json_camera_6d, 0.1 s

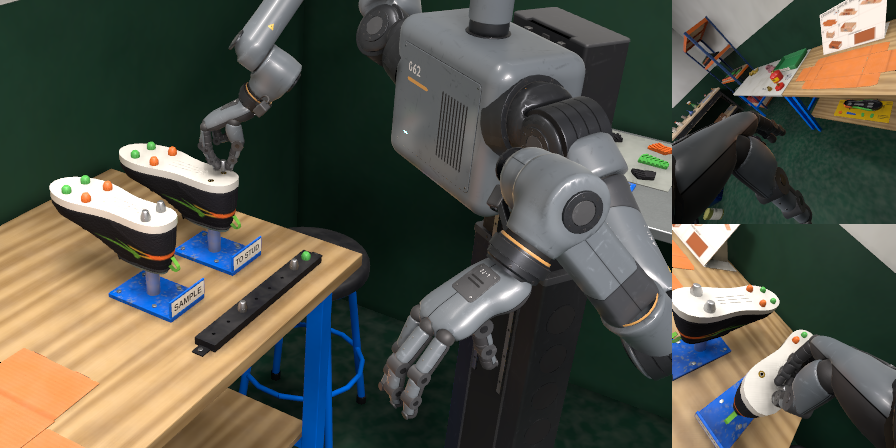R -223 -120 1767, -6 88 48, -97 -15 17, 8, tips 17 32 123, 24 54 124, 6 59 124, -14 43 57. L 111 156 950, -5 87 49, 89 -18 42, 96, tips 17 13 122, 29 -106 123, 6 -107 125, -18 -107 121. Base. Camera 978, 5 -87 -49
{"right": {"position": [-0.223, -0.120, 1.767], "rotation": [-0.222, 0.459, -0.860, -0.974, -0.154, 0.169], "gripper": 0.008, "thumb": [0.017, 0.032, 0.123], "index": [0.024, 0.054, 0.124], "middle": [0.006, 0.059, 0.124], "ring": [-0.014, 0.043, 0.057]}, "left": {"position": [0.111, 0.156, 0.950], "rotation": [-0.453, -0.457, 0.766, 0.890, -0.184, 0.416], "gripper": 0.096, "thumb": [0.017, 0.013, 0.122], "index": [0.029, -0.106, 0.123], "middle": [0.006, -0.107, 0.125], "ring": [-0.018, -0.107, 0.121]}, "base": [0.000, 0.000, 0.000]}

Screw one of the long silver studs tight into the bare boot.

{"right": {"position": [-0.224, -0.117, 1.771], "rotation": [-0.223, 0.460, -0.859, -0.973, -0.156, 0.169], "gripper": 0.000, "thumb": [0.017, 0.037, 0.122], "index": [0.024, 0.053, 0.124], "middle": [0.006, 0.056, 0.123], "ring": [-0.014, 0.043, 0.057]}, "left": {"position": [0.112, 0.156, 0.950], "rotation": [-0.453, -0.457, 0.765, 0.890, -0.184, 0.417], "gripper": 0.096, "thumb": [0.017, 0.013, 0.122], "index": [0.029, -0.106, 0.123], "middle": [0.006, -0.107, 0.125], "ring": [-0.018, -0.107, 0.121]}, "base": [0.000, 0.000, 0.000]}
